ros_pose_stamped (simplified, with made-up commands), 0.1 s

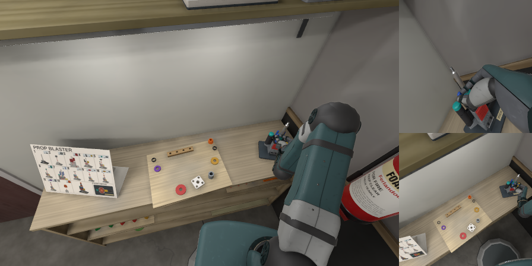R 635 -117 210, 87 37 -33, 40 -91 3, 0, tips 15 36 124, 16 56 126, 6 44 69. Base. Head 11 51. Camera 14 187 927, 61 12 -78, 19 -98 0
pose: {position: {x: 0.6349, y: -0.1169, z: 0.2098}, orientation: {x: -0.795, y: -0.177, z: -0.570, w: 0.108}}
gripper: {position: 0.0000}
thumb: {thumb_x: 0.0152, thumb_y: 0.0363, thumb_z: 0.1244}
index: {index_x: 0.0160, index_y: 0.0561, index_z: 0.1259}
middle: {middle_x: 0.0064, middle_y: 0.0438, middle_z: 0.0685}
base: {forward: 0.0000, left: 0.0000, turn_left: 0.000}
head: {pan: 0.189, tilt: 0.895}

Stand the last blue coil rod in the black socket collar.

pose: {position: {x: 0.6415, y: -0.1529, z: 0.2082}, orientation: {x: -0.762, y: -0.115, z: -0.626, w: 0.121}}
thumb: {thumb_x: 0.0162, thumb_y: 0.0437, thumb_z: 0.1223}
index: {index_x: 0.0170, index_y: 0.0493, index_z: 0.1238}
middle: {middle_x: 0.0064, middle_y: 0.0438, middle_z: 0.0686}
